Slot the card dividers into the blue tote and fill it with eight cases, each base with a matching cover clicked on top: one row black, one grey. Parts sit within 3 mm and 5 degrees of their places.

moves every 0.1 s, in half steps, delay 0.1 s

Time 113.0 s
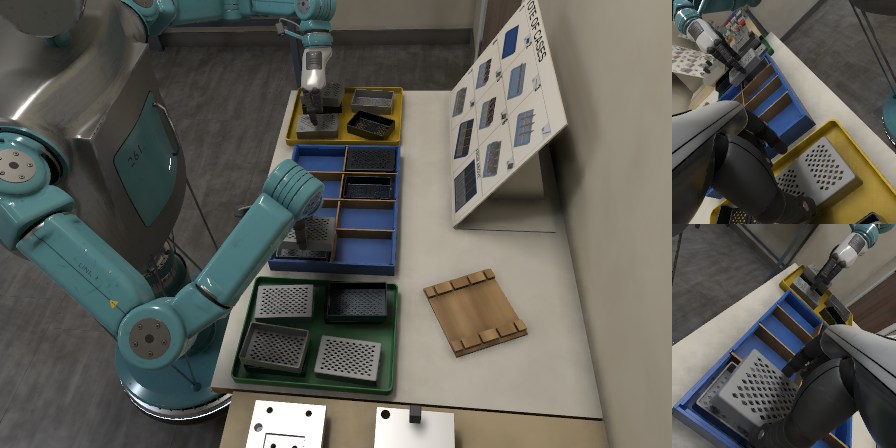C549 R469687409496600496511505599043t515506625i515582625m506545563e421666346 L471691497500600500504500600037t515489624i515418625m506456574e421656565

hold
hold
R497504502499500498500 Lt500505500i500494500
R492506503496500495500 Lt500507500i500492500
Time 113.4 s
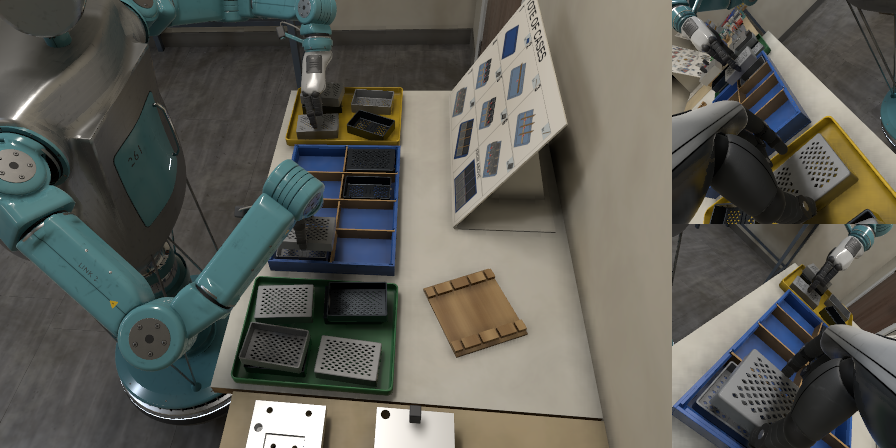C549 R469687409497600496511505599043t515506625i515582625m506545563e421666345 L471692497500600500504500600038t515489624i515417625m506456574e421656565

R487510502497498492500
R484512502496498491500 Lt500504500i500497500
R484512502496500491500 L500506500
R488508504498500494500 L500512500
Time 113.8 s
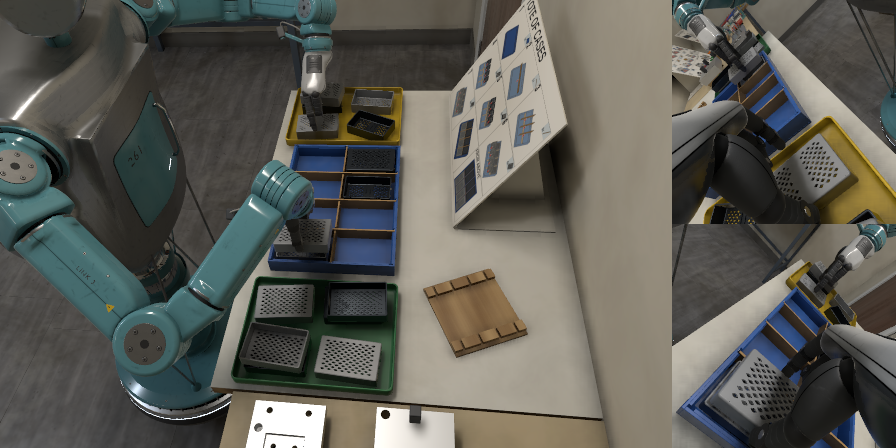C549 R466689409503600493511507599043t515506625i515582625m506545563e418667344 L471692497500600500504500600048t515496624i515410625m506456574e421656565

R494508502 L500522500
R499508498 L501528502
R500508500 L501524502
R500506500 L500516500
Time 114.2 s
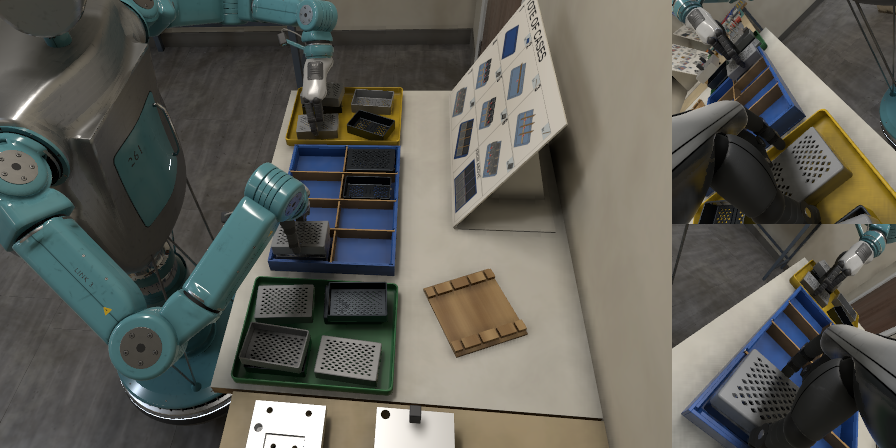C549 R466691410504600492511507599043t515506625i515582625m506545563e417668343 L471697498500600500504500600048t515496624i515410625m506456574e420658564

hold
R502500496
R504500495
R504500495
